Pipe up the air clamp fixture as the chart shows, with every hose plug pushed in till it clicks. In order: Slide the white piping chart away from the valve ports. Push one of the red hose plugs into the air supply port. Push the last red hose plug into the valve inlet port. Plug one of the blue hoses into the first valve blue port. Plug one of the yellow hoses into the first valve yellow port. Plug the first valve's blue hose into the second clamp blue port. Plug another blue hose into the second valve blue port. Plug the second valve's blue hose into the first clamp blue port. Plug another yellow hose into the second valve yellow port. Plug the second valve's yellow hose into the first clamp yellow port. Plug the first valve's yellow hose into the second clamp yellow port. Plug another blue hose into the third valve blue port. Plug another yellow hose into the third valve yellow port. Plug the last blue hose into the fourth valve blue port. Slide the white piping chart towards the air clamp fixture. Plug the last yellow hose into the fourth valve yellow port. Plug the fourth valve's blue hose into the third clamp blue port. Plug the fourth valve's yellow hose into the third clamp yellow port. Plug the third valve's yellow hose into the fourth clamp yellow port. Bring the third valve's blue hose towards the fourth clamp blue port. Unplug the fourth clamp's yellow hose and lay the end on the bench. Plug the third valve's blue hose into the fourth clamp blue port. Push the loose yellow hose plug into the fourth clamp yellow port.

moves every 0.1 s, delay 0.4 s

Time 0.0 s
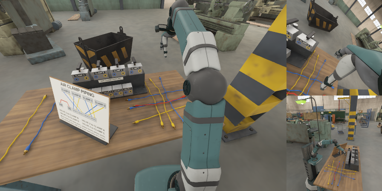C545 R530567415500600500495500600096t515488623i521606624m504606625e540547304 E498544

hold
R500499500
R500496500e500496500
R500493500e500492500
R500489500e500488499
R500486500e500486500
R500482500e500482500
R500479500e500480500
R500476500e500479501
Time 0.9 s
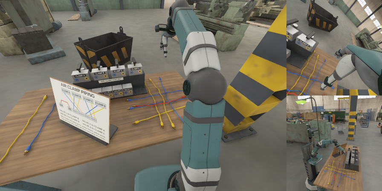C545 R530567415500600500495500600096t515488623i521606624m504606625e540546304 E498544

R500473500e500480502
R500475500e500480502
R500478500e500479500
R500478500e500479500
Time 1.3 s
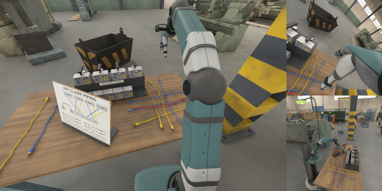C545 R530567415500600500495500600096t515488623i521606624m504606625e540546304 E498544

R500478500e500479500
R501480500e500478499
R501480500e500478499
R500478500e500479500
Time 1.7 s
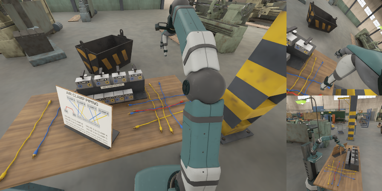C545 R530566415500600500495500600096t515488623i521606624m504606625e540546305 E498544

R500478500e500479500
R500480500e500478499
R500478500e500478500
R500478500e500478500
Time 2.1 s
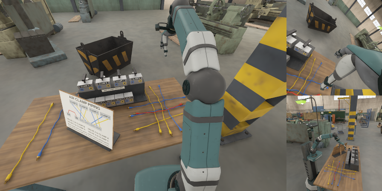C545 R530566415500600500495500600096t515488623i521606624m504606625e540547305 E498544

R500478500e500479500
R500478500e500479500
R500479500e500479500
R500479500e500478500
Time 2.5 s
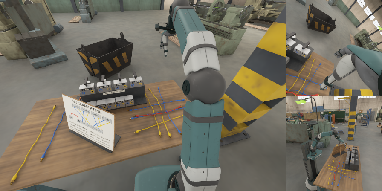C545 R530565415500600500495500600096t515488623i521606624m504606625e540546305 E498544

R500478500e500478500
R500478500e500478500
R500479500e500478499
R500478500e500478500
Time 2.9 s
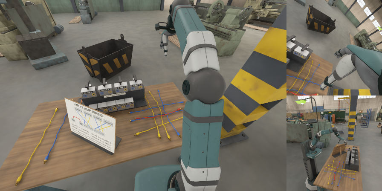C545 R530566415500600500495500600096t515488623i521606624m504606625e540546305 E498544

R500477500e500478500
R500479500e500478499
R500479500e500478499
R500478500e500478500
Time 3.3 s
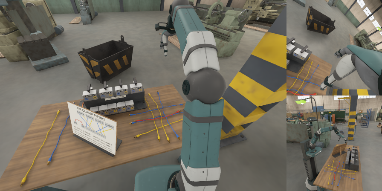C545 R530566415500600500495500600096t515488623i521606624m504606625e540546305 E498544

R500478500e500478500
R501477500e500478500
R501478500e500478499
R500479500e500478499
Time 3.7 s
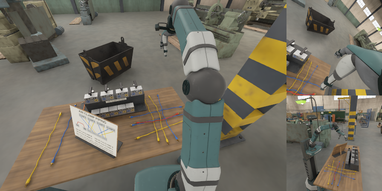C545 R530566415500600500495500600096t515488623i521606624m504606625e540546305 E498544

R500478500e500478500
R500477500e500478500
R500478500e500478500
R500478500e500478500
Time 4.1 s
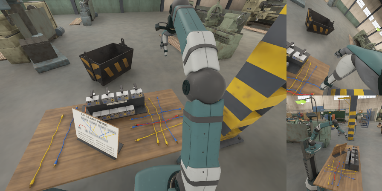C545 R530566415500600500495500600096t515488623i521606624m504606625e540546305 E498544

R500479500e500477499
R500482500e500476497
R500486500e500479497
R500490499e500486498
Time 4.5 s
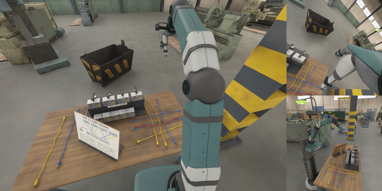C545 R530566415500600500495500600096t515488623i521606624m504606625e540546305 E498544

R500494499e500493499
R500497500
hold
hold
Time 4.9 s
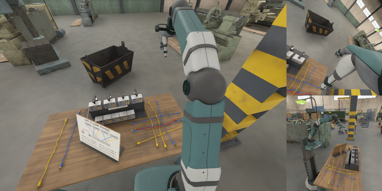C545 R530567415500600500495500600096t515488623i521606624m504606625e540546304 E498544

hold
E506508
E523531
E543558
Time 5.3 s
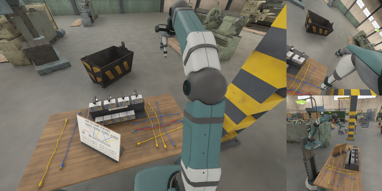C545 R530567415500600500495500600096t515488623i521606624m504606625e540547304 E498544

E555574
E550567
E532544
hold
hold
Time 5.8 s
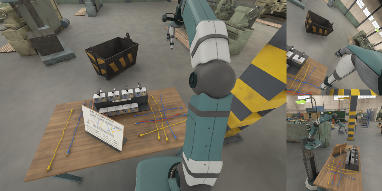C553 R549564413500600500505500600096t515488623i521606624m504606625e548544301 E504552

hold
hold
hold
hold
